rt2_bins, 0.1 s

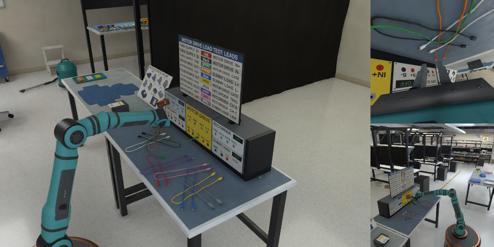R 895 202 114, 44 55 -71, -79 61 -1, 26. Camera -125 -1305 1070, 56 69 -46, 77 -64 -2

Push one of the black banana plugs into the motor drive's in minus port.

0 124 137 127 126 129 142 195
